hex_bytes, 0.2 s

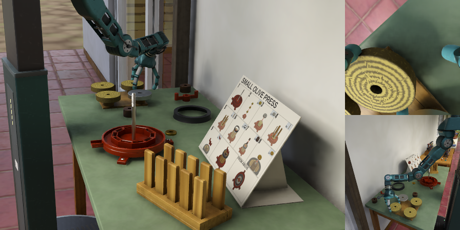R -130 674 2215, -18 98 -3, 62 9 -78, 114, tips 0 -66 153, 55 32 153, -57 33 153. Base. Camera 723, 1 35 94, 100 -3 0

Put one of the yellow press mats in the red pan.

8008008008008008005818008287FB7ED7F57FB8087F47FA800800800
